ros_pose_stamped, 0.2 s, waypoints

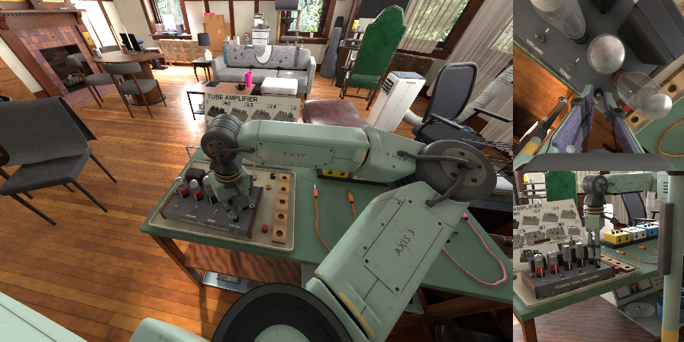R 484 183 114, 4 4 -100, 77 -64 0, 16. Base. Camera 234 26 536, 69 23 -69, 32 -95 0
pose: {position: {x: 0.4845, y: 0.1826, z: 0.1136}, orientation: {x: -0.905, y: -0.425, z: -0.024, w: 0.010}}
gripper: {position: 0.0160}
base: {forward: 0.0000, left: 0.0000, turn_left: 0.000}

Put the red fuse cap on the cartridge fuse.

pose: {position: {x: 0.4891, y: 0.1585, z: 0.1761}, orientation: {x: -0.886, y: -0.463, z: -0.017, w: 0.010}}
base: {forward: -0.0002, left: -0.0001, turn_left: 0.000}
